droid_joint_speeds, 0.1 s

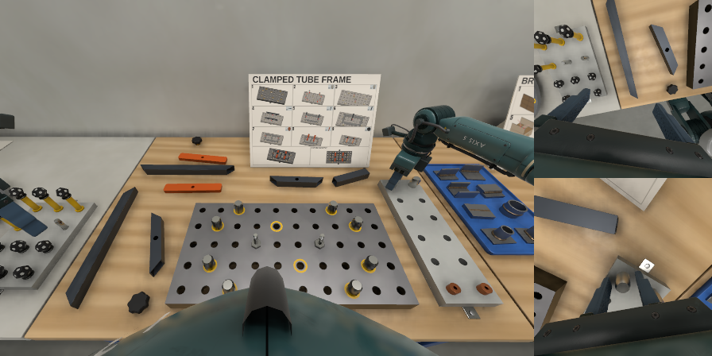R joints 77 49 -85 65 -95 81 -29, 555 -388 892, 1 1 -100, 70 -71 0, 42. L joints 92 94 -79 119 -83 102 0, 320 431 1054, 0 0 -100, -44 -90 0, 110. Torso joints 420. Base. Head 0 45. Camera 111 0 1351, 71 0 -71, 0 -100 0

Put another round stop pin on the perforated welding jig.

[0.01, -0.01, -0.02, 0.02, -0.04, 0.01, 0.03, 0.62, 0.00, 0.00, 0.00, 0.00, 0.00, 0.00, 0.00, 0.00, 0.000, 0.000, 0.000, 0.00, 0.00, 0.00]
